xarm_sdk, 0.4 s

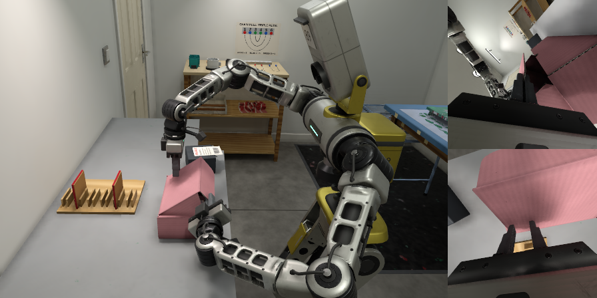R 527 -73 131, 0 0 -100, 1 100 0, 30. L 418 81 124, -2 -100 0, 79 -1 -61, 2. Base. Camera 438 903 698, -6 -89 -45, -100 5 4
right.set_servo_cartesian([527.0, -72.9, 131.4, 179.9, 0.1, 179.2])
right.set_gripper_position(229)
left.set_servo_cartesian([418.1, 80.8, 123.9, -89.9, 52.4, 179.2])
left.set_gripper_position(15)
base.move(0.0, 0.0, 0.0)

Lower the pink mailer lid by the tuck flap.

right.set_servo_cartesian([526.9, -72.9, 130.9, 179.9, 0.1, 179.2])
left.set_servo_cartesian([405.6, 80.6, 139.1, -90.2, 29.9, 179.1])
left.set_gripper_position(0)
base.move(0.1, 0.0, 0.0)
